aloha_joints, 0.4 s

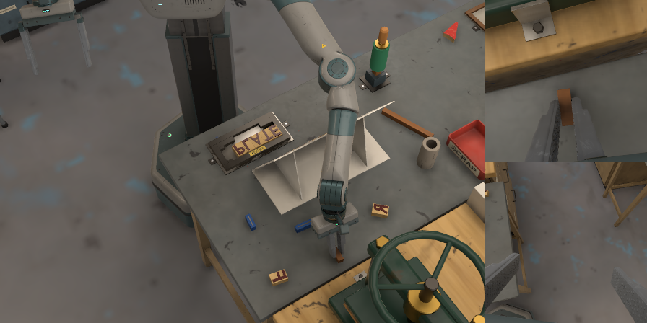R joints -8 129 34 135 -75 56 -124, 489 -277 1400, 52 9 -85, 17 -98 0, 128. L joints 70 35 -92 44 -102 57 -140, 790 466 890, 22 11 -97, 43 -90 0, 17. Torso joints 883. Base. Camera 1621 287 2682, -54 -5 -84, -2 100 -5
[1.215, 0.614, -1.608, 0.772, -1.774, 0.994, -2.451, 0.13, -0.146, 2.252, 0.593, 2.362, -1.304, 0.979, -2.158, 1.00, 0.883, 0.000, 0.000, 0.000]

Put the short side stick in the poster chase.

[1.294, 0.627, -1.625, 0.921, -1.812, 1.087, -2.316, 0.00, -0.148, 2.251, 0.592, 2.361, -1.305, 0.979, -2.160, 1.00, 0.883, 0.000, 0.000, -0.001]
